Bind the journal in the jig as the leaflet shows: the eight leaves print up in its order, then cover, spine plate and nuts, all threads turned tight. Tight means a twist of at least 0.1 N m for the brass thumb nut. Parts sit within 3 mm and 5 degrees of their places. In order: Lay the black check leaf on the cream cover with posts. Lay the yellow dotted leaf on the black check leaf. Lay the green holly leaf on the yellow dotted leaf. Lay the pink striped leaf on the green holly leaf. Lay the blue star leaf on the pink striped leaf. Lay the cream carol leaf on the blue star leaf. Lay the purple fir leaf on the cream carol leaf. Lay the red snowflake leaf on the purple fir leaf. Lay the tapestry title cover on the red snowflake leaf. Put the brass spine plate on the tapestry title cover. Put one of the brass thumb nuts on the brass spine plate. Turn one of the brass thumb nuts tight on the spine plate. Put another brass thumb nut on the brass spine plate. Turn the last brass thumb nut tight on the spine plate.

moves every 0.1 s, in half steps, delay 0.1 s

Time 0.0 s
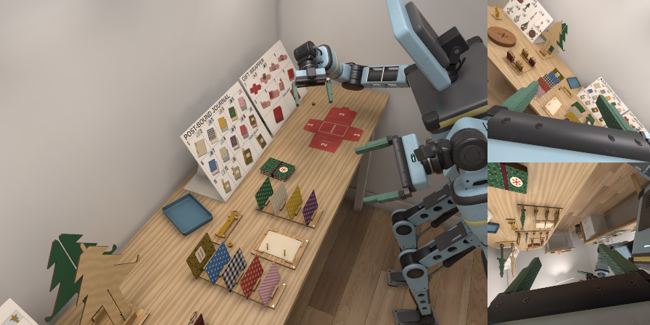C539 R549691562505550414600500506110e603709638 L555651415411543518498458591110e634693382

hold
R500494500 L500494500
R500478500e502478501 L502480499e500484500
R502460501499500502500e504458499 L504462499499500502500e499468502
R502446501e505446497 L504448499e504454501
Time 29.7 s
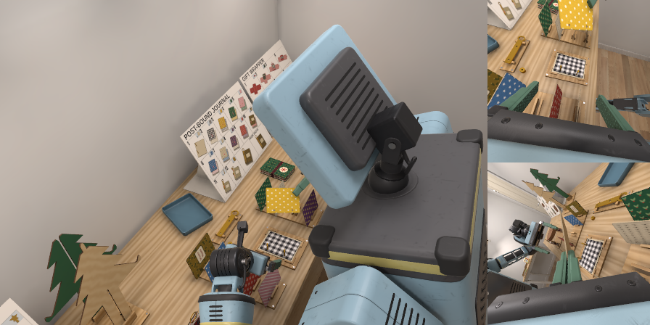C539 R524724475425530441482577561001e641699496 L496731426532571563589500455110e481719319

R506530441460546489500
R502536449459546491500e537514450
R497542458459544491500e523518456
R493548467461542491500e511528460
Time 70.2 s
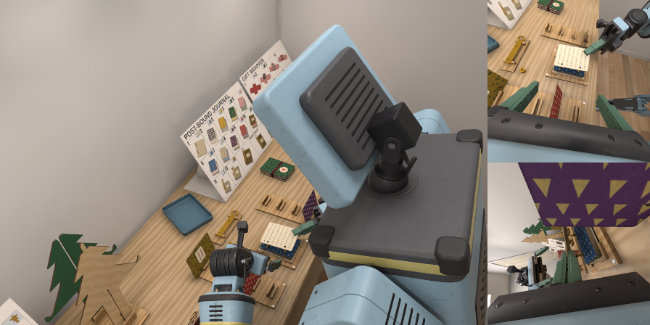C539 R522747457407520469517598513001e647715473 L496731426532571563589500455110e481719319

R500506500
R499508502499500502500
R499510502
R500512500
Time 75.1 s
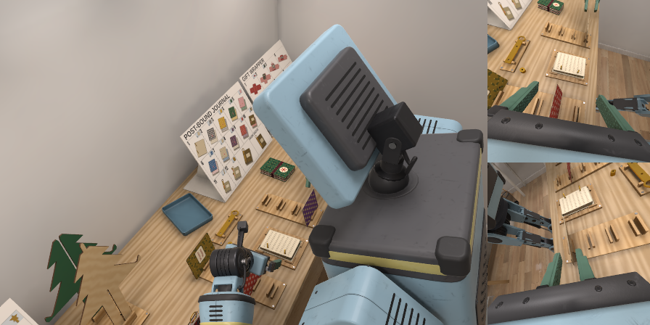C539 R542740500481570432413521545027e624696509 L496731426532571563589500455110e481719319

R501526490
R500514494
hold
hold
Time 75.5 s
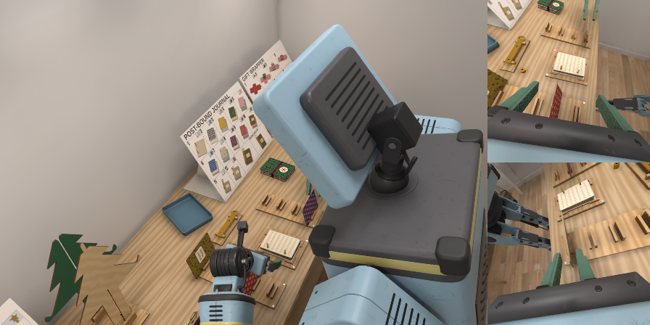C539 R542745498480571432413520545027e625698507 L496731426532571563589500455110e481719319

R500500500500500500473
hold
hold
hold
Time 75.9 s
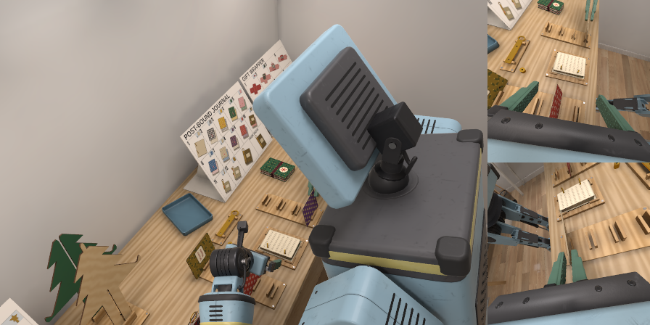C539 R542745498480571432413520545002e625698507 L496731426532571563589500455110e481719319

hold
hold
R498490501
R495480503
R493468502
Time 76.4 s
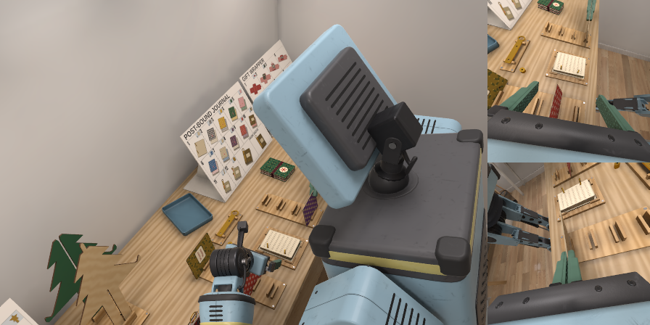C539 R542744498481571432413520545001e624697508 L496731426532571563589500455110e481719319

R491460502498504499500
R488462492489514495500
R485472479477526492500
R482480468470536489500e520506489
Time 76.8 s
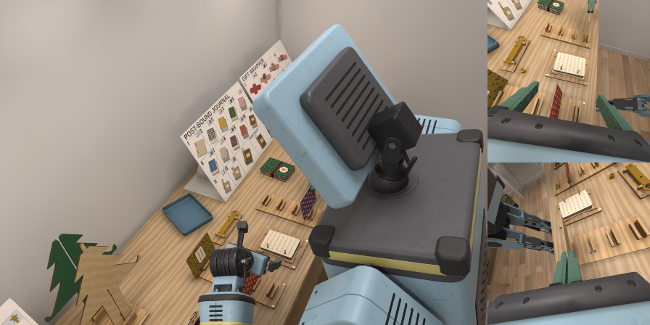C539 R540736497477567430417525550001e625695508 L496731426532571563589500455110e481719319

R480484459464542488500
R479490455463544485500
R478494452463544485500
R477498450462544487500
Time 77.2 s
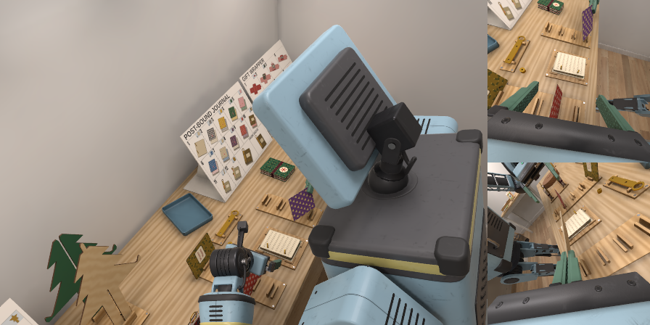C539 R535733488460550424439548564001e631699503 L496730426532571563589500455110e481719319

R477502450462544487500
R477504448463544485500
R477506448461544485500
R479508450462544487500e536522452
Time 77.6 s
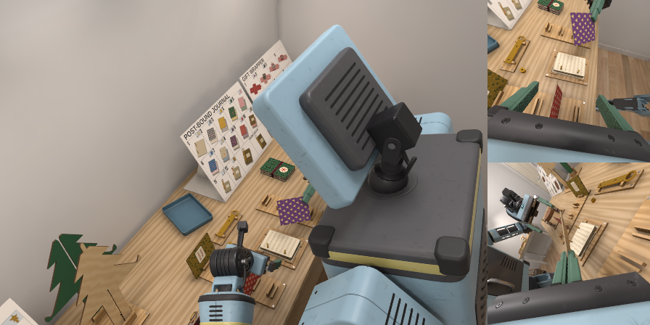C539 R530733476439534429467571562001e639706493 L496731426532571563589500455110e481719319

R480510451462546487500
R482512453463546485500
R481514457463544485500
R483516464463544485500
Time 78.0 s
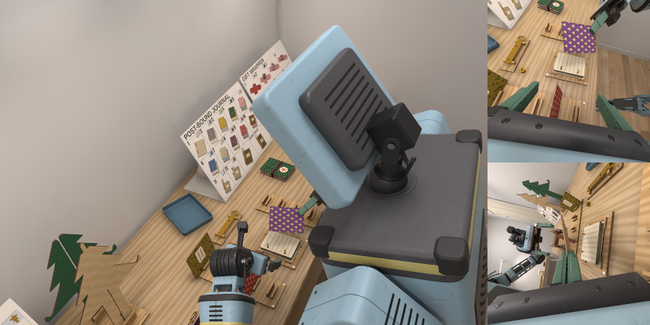C539 R526736466420523445495589545001e646709483 L496730426532571563589500455110e481720319

R486518469464544486500
R489522474468538487500
R491524481474530491500
R496524491485518494500
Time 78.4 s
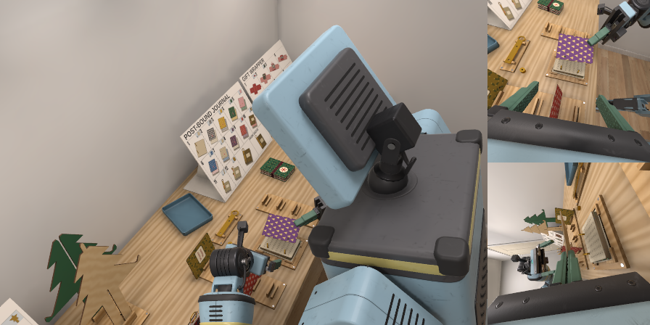C539 R523741459408520465514597519001e648711477 L496730426532571563589500455110e481720319

R499524498
R500516500
hold
hold
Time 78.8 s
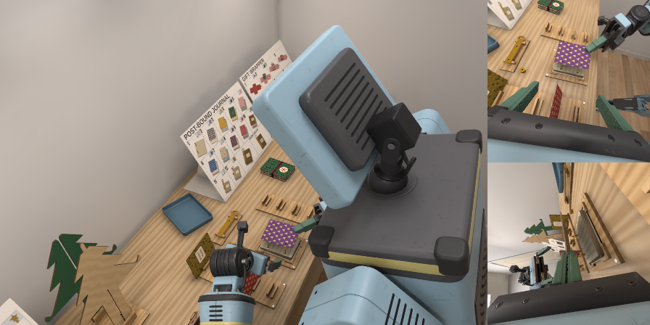C539 R523745459407521470517598514001e648713474 L496731426532571563589500455110e481720319

hold
R498502499
R497506497
R497508495
R498510493
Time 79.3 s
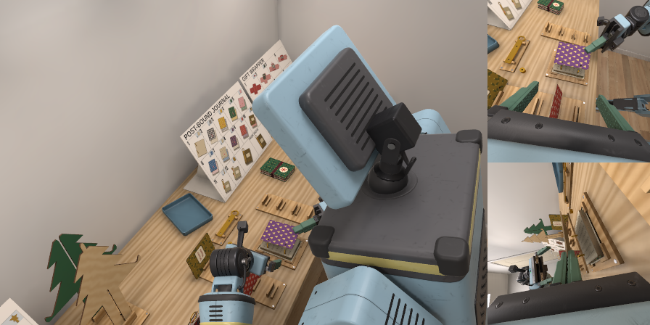C539 R522745458407521469517598514001e648714474 L496731426532571563589500455110e481720319

R498508493
R499506498
R500506500
R499508502
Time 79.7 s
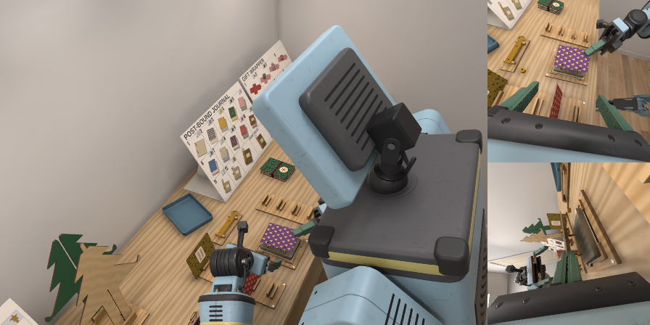C539 R522747457407521469517598514001e648715472 L496731426532571563589500455110e481720319

R500510500
R501512502501500498500
R501512502
R501512502
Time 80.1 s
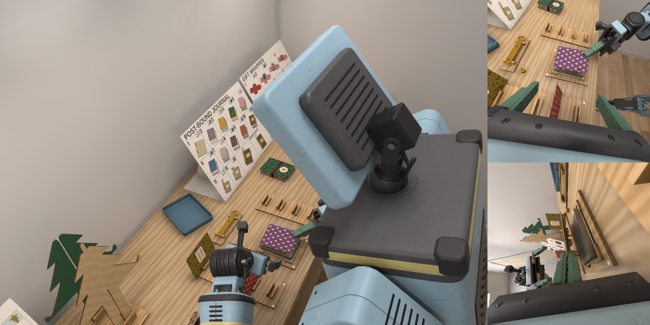C539 R522749457407521469517598514001e647717470 L496731426532571563589500455110e481720319

hold
hold
R501502502501500498517
hold
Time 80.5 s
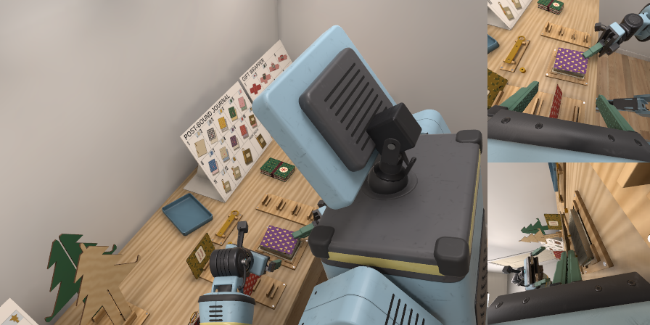C539 R522750457407521469517598514002e647717470 L496731426532571563589500455110e481720319

hold
R501500498
hold
hold
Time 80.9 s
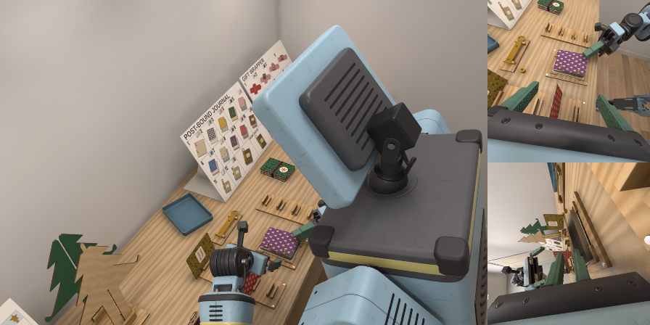C539 R522750457407521469518597514018e647716470 L496731426532571563589500455110e481720319

R507500512
R514500525
R522496533e515488492
R525492536502498501508e518484497
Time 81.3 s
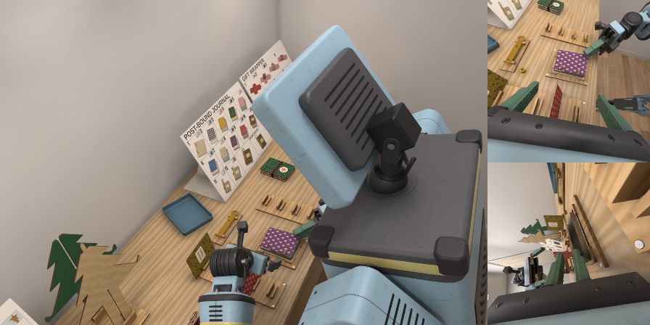C539 R524750461407521469518597514018e649715469 L496731426532571563589500455110e481719319

R519482534511488505500e509486513
R511476526523476508500
R498470514532464513500
R485470500536458514500
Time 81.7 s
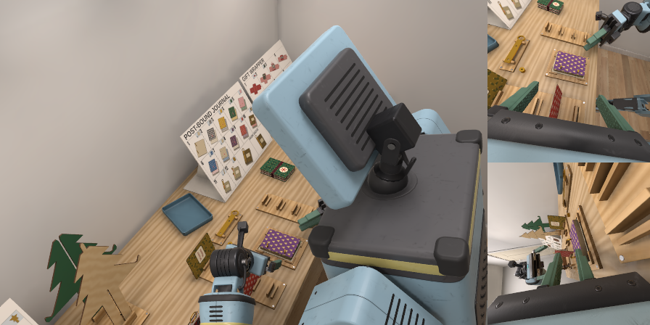C539 R528746467411522460511596527026e648713475 L496731426532571563589500455110e481720319

R476474489537456515500
R469476479537456515500
R464478473536456514500
R461478470536456514500
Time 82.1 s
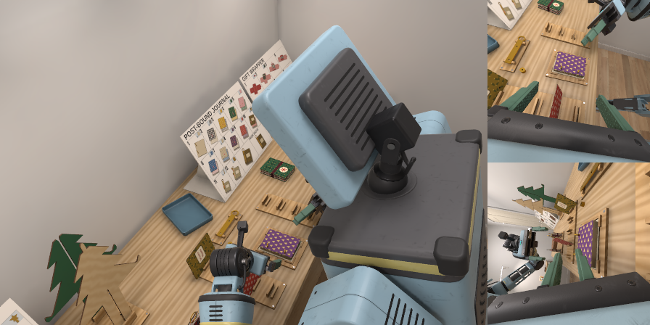C539 R522740464425527439487584553026e636713488 L496731426532571563589500455110e481720319

R455480467537456515500
R454482464537456515500
R454484462538456513500
R453486462538456513500
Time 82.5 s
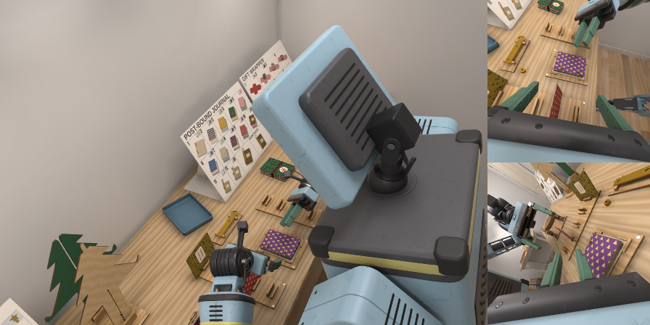C539 R512736457445539426458564565026e617715498 L496731426532571563589500455110e481720319

R453488462537456515500
R454490462536456514500
R458494465536456514500
R460498466536456514500
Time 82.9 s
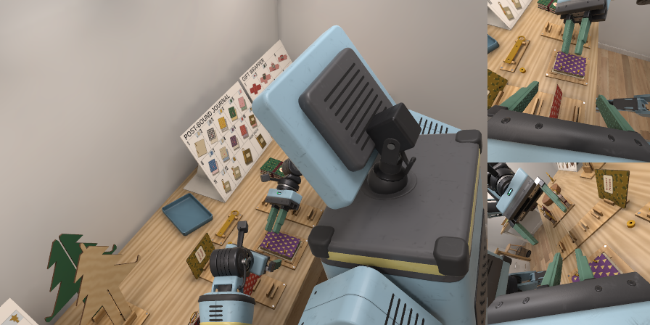C539 R502733448466555424431540561026e593717500 L496731426532571563589500455110e481720319

R465504468534462512500
R473510470528470510500
R483520470515482506500
R490524475
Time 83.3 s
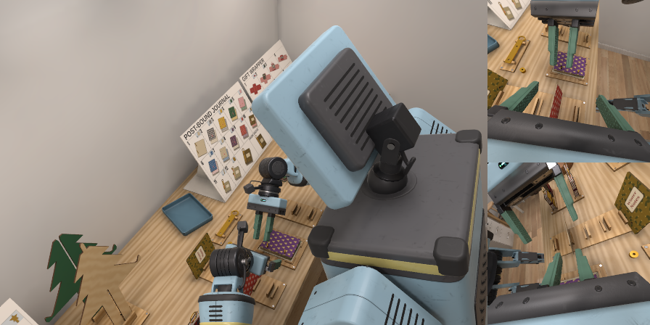C539 R495735441480570431414521547026e578717498 L496731426532571563589500455110e481720319

R494516484
hold
hold
hold
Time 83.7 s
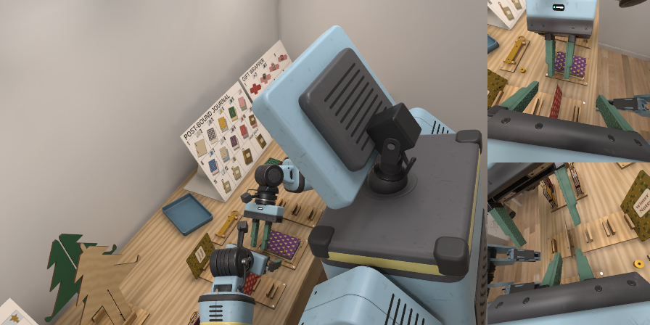C539 R494738438480570431414520546026e577718497 L496731426532571563589500455110e481720319

R498516485
R494530471
R490534468
R489528474
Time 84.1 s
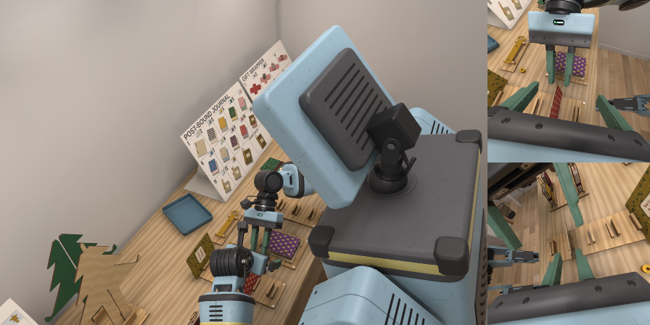C539 R492743433480570431414521546026e576720494 L496731426532571563589500455110e481720319

R495518482
R498510491
R499504496
hold
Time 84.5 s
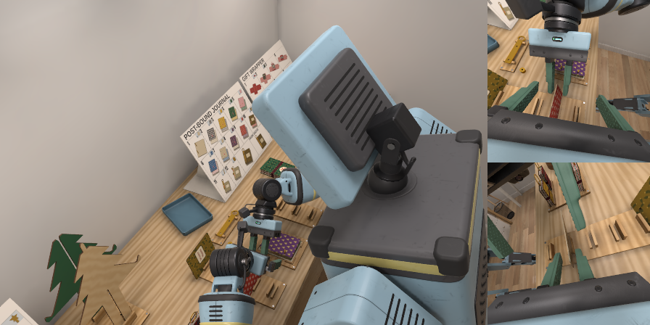C539 R492745431480570431414520546026e575722492 L496731426532571563589500455110e481720319

hold
R500500500500500500474
hold
hold
hold
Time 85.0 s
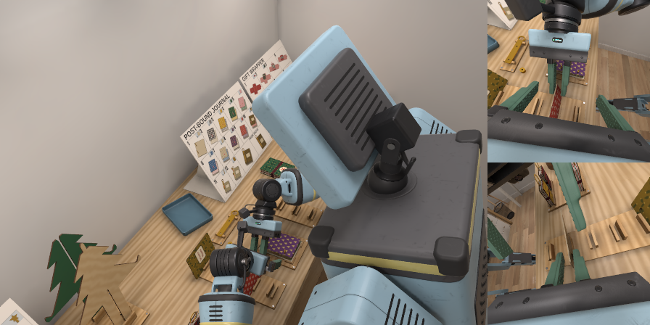C539 R491745431480570431414520546004e575722492 L496731426532571563589500455110e481720319

hold
hold
R498490501
R495480503
R493468502
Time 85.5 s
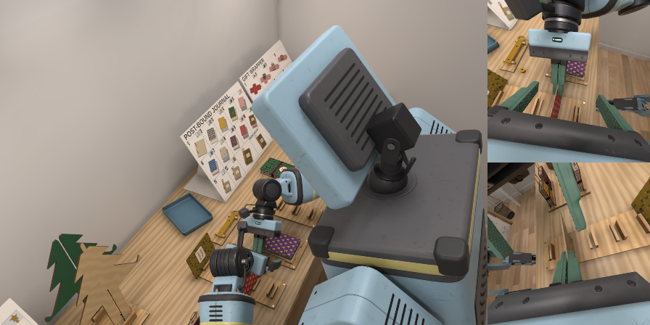C539 R491744431480570431414521546001e574721492 L496731426532571563589500455110e481720319

R495460505498502499500
R510464507489512495500
R530474511477524492500
R544480512468532489500
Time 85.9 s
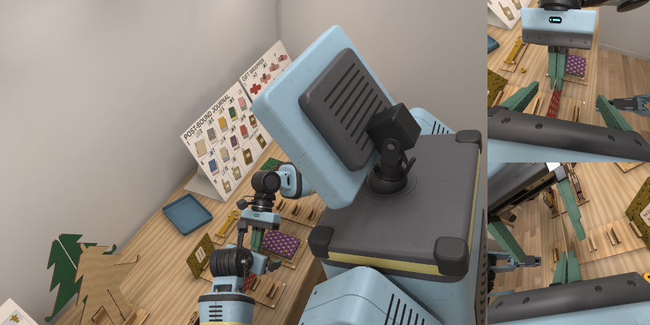C539 R492737432477566429417526550001e578720494 L496731426532571563589500455110e481720319

R550482514462538487500
R553486517459540484500
R555490519459542484500
R552494523461542485500
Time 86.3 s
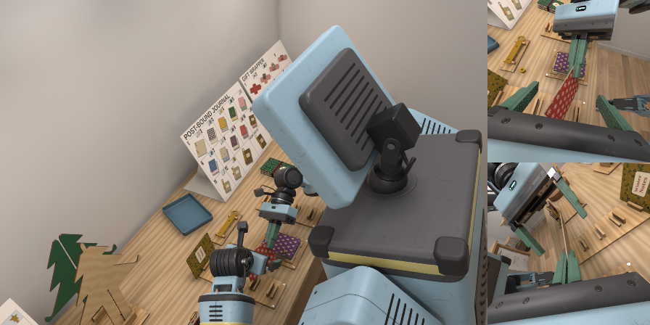C539 R503733436461548421438549561001e602722495 L496731426532571563589500455110e481720319

R547498526461544485500
R541502530463544485500
R536504535463544485500
R529508537463544485500
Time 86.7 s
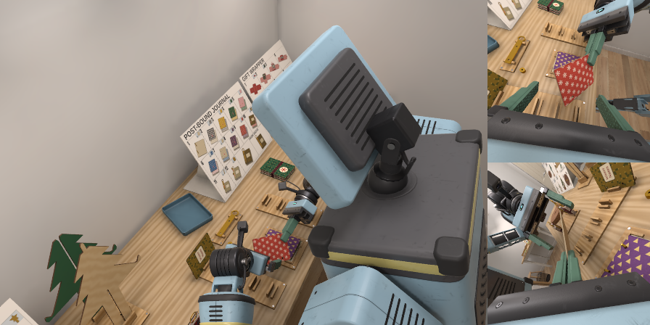C539 R513733442440531427465573559001e626718490 L496731426532571563589500455110e481720319

R525512538463544483500
R523514537463544483500
R520516539465544484500
R516518538465544484500
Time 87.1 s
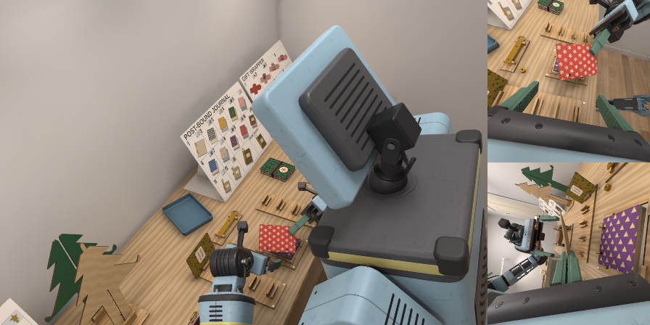C539 R519736451421521443493590543001e641715480 L496731426532571563589500455110e481720319

R513522535465544484500
R511524528469540485500
R508524523477534487500
R504526514487520494500
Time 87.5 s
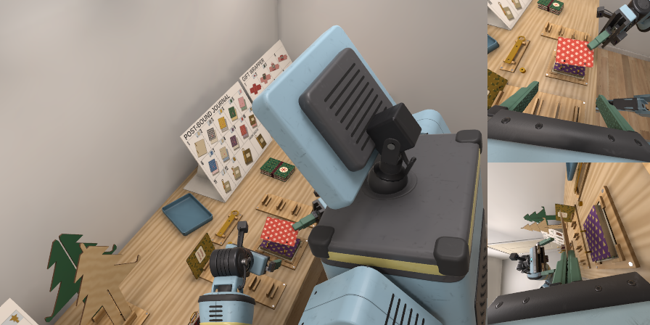C539 R522741458408520465514597518001e649713473 L496731426532571563589500455110e481720319

R501524504
R500516500
hold
hold
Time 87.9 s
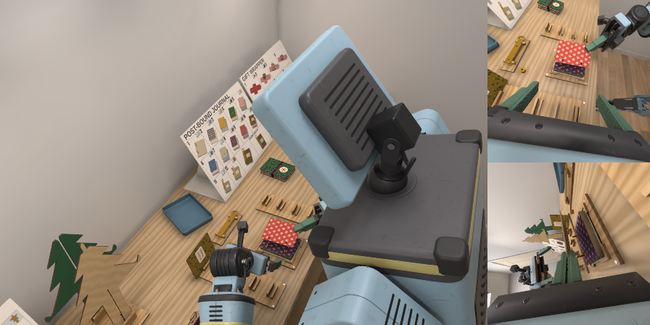C539 R523745459407520470516598514001e649716469 L496731426532571563589500455110e481720319

hold
R499502498
R497504495498500499500
R496506493
R496506493
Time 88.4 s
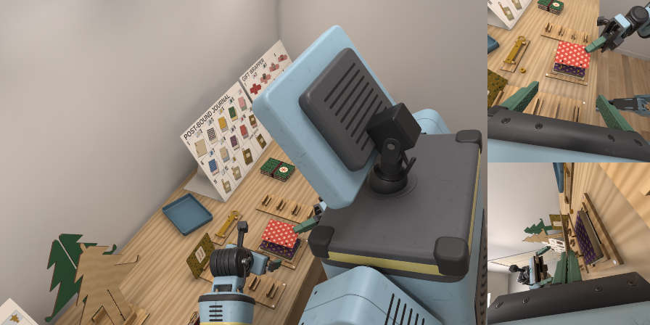C539 R522745458407520469517598513001e648716468 L496731426532571563589500455110e481720319

R496506493500502500500
R496506493498502499500
R499506496
R500508500
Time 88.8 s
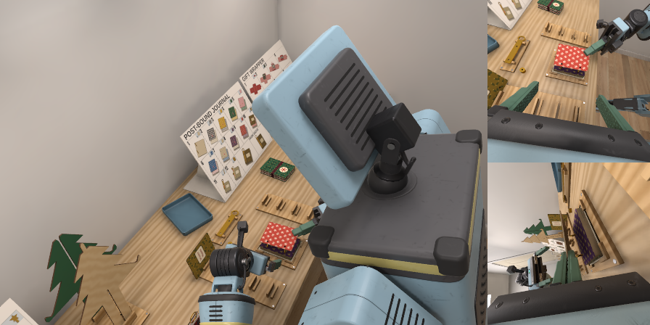C539 R521747457407520470517598512001e648717467 L496731426532571563589500455110e481720319

R500508500
R500508500
R500510500
R500512500
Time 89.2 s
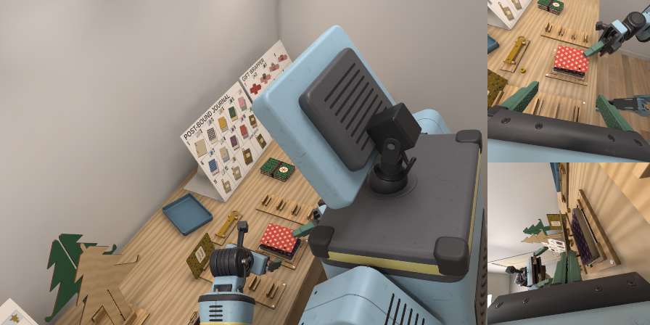C539 R521748457407519470516598512001e647719465 L496730426532571563589500455110e481720319

R501512502
R501508502
hold
hold
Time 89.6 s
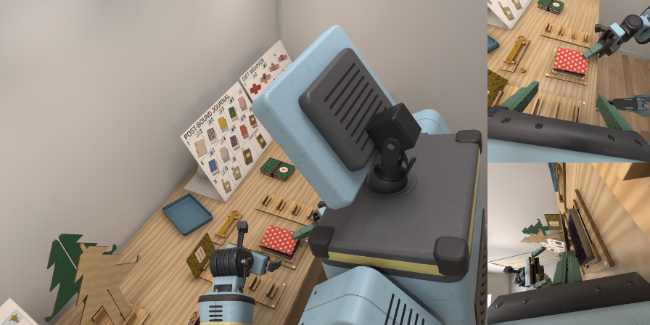C539 R521750457407520470517598512001e647720464 L496731426532571563589500455110e481720319

R500502500501502498513
hold
R502502501500500500500
hold
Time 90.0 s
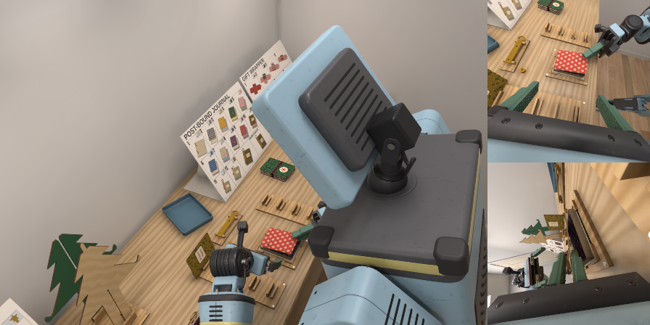C539 R521750457407520470517598512014e647719464 L496731426532571563589500455110e481720319

R500500500
hold
hold
R501500502
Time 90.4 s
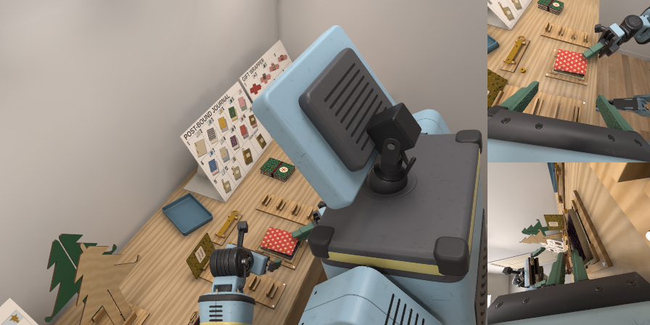C539 R521750457407520470517598512014e647719464 L496731426532571563589500455110e481720319

R505500512
R513500522
R522496533
R527492539504498501512
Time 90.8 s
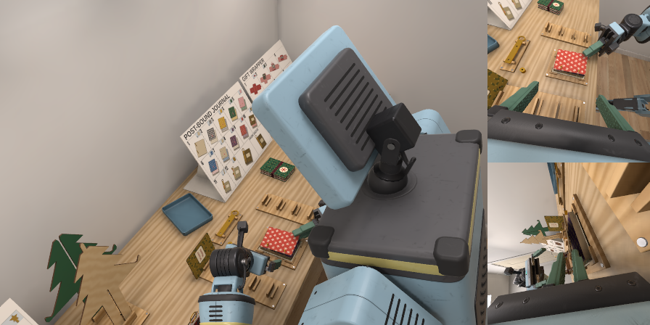C539 R523750460407520470517598512014e649718463 L496731426532571563589500455110e481720319

R514480539513488504500
R497470534523476506500
R474466528532464511500
R455468519536458512500
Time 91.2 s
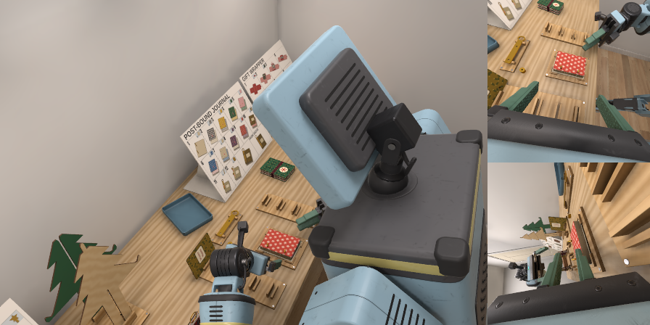C539 R525745468410521461511596526026e646717472 L496730426532571563589500455110e481720319

R439468510537456515500
R431472503537456515500
R421474501537456515500e389516563
R416478497536458512500e377524540
